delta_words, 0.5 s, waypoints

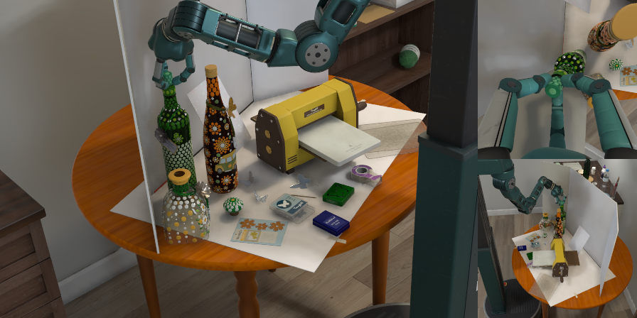R -220 744 1563, -19 93 31, 48 36 -80, 16, tips 0 -18 152, 12 7 151, -14 8 151. Camera 1074, -4 53 85, 100 8 0

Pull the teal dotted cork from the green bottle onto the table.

R right 1 up 29 tipnear 6 tipright 4 close 15t500513494i486492493m515491492
